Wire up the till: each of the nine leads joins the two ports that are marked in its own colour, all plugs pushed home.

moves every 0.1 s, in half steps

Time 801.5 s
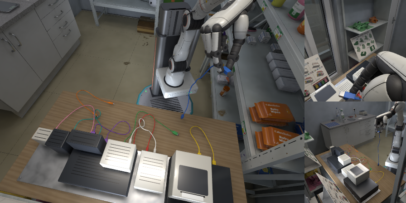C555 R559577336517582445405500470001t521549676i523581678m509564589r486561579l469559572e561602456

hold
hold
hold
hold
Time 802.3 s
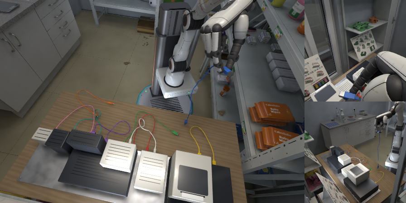C555 R559578336517582445405500470001t521549676i523581678m509564589r486561579l469559572e561602456

hold
hold
hold
hold
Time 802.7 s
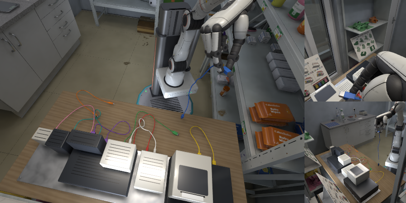C555 R559577336517582445405500470001t521549676i523581678m509564589r486561579l469559572e561602456

hold
hold
hold
hold
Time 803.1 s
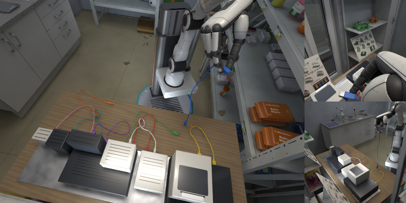C555 R559578336517582445405500470001t521549676i523581678m509564589r486561579l469559572e561602456

hold
hold
R497518509
R491540518
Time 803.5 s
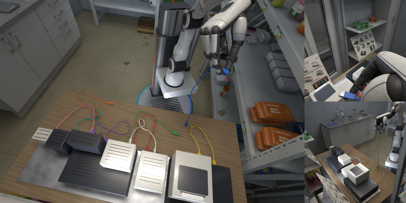C555 R559579336517582445405500470001t521549676i523581678m509564589r486561579l469559572e560601458

R472552526
R456556527
R439556524503506501500
R433550518504512502500
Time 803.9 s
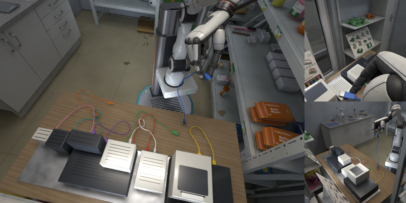C555 R548592342516582445404500472001t521549676i523581678m509564589r486561579l469559572e556601474

R430544513504514502500
R427544513505514504500
R426542511505514504500
R427542506505514504500
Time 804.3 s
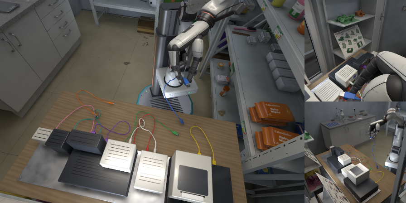C555 R532602345510584446402499481001t521549676i523581678m509564589r486561579l469559572e557602480

R427544503505516504500
R428546500503516505500
R428546497503514505500
R429546495505514504500
